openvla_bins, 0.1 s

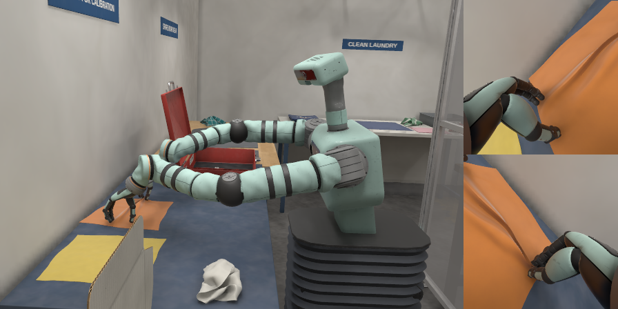R -321 155 1523, -5 97 23, -100 -7 7, 0, tips 13 29 105, 18 40 105, 4 42 106. L -347 202 1315, -3 97 22, 99 6 -10, 51, tips 13 -8 104, 18 -71 105, 3 -71 105. Base. Camera 528, 4 -97 -23

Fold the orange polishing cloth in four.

128 128 128 128 128 128 1 128 128 128 128 128 128 128 128 128 127 129 129 128 128 128 182 128 128 128 128 128 128 128 128 128 128 128 128
